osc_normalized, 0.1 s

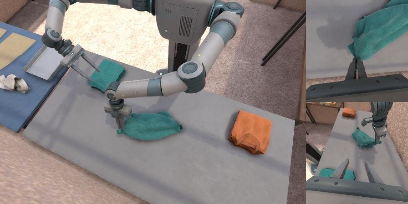R 536 -347 239, 10 68 -73, 99 -13 1, 63. L 727 -109 120, 38 8 -92, -12 99 4, 6. Base. Camera 855 193 979, -35 -21 -91, -39 92 -6

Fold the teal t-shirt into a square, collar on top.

[0.008, 0.006, 0.010, 0.009, -0.003, 0.004, 0.02, -0.014, 0.020, 0.068, -0.042, -0.009, 0.048, 0.89, 0.000, 0.000, 0.000]
